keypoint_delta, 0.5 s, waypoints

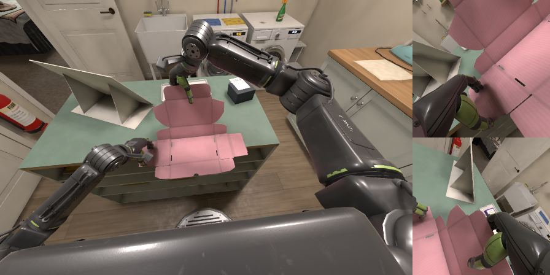R -91 341 441, 5 100 -5, -68 7 73, 80, tips 15 -1 124, 21 95 125, 4 95 125, -12 95 122, -28 95 107. L -256 536 281, 1 100 2, -2 2 -100, 70, tips 15 -4 125, 24 -89 125, 6 -89 125, -10 -40 66, -21 -39 59. Base. Head -6 55. Camera 1403, 0 82 58, 100 0 0

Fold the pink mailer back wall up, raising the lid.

R517482412503502514493499490t500501500i500500500m500500499r500500500l500500500 L499517503501494479502506493t500500500i500500500m500487503r500500499l500500500 B500500500
